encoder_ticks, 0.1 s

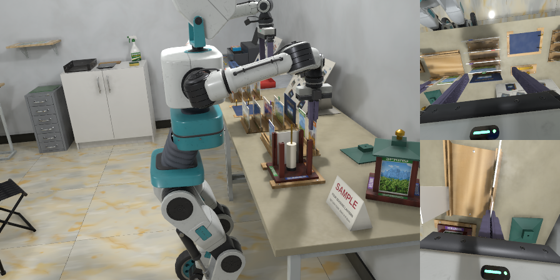R joints 106 11 -111 78 -70 76 -25, 501 -28 99, 0 0 -100, 100 -4 0, 2. L joints -29 124 46 96 121 -97 29, 420 360 292, 0 0 -100, 0 100 0, 128. Torso joints 328. Base. Camera -44 -1366 634, 9 92 -37, 99 -13 -7
3253,2168,780,2939,1250,2909,1760,2,1714,3461,2572,3137,3420,940,2381,128,328,0,0,2048

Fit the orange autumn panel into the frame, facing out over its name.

3265,2170,788,2939,1258,2923,1758,0,1715,3460,2572,3138,3420,940,2382,128,328,0,0,2048
